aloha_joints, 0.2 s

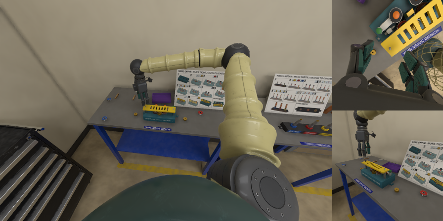R joints 108 54 67 106 -82 -79 -32, 726 -283 173, 0 0 -100, -99 15 0, 70. Torso joints 701. Base. Head -35 45. Camera 117 -47 702, 58 -40 -71, -57 -82 0
[1.883, 0.937, 1.173, 1.855, -1.429, -1.385, -0.557, 0.62, 0.701, 0.000, 0.000, 0.000, -0.611, 0.786]

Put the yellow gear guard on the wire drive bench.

[1.922, 1.028, 1.131, 1.929, -1.440, -1.391, -0.315, 0.62, 0.701, 0.000, 0.000, 0.000, -0.610, 0.786]
